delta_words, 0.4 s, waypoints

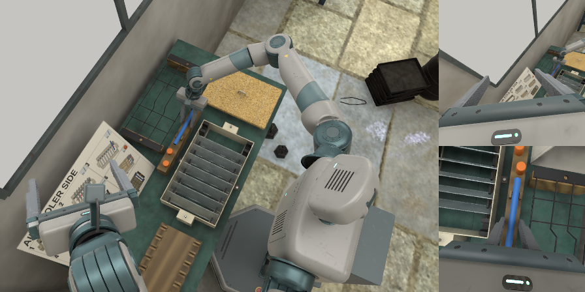R -45 1385 650, -14 94 -31, -91 0 42, 39. L -220 613 168, -43 61 66, 90 25 36, 128. Base. Camera 1460, 7 93 36, 100 -7 0

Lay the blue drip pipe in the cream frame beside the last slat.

R right 0 close 39 L right 0 tipaway 0 B500500500
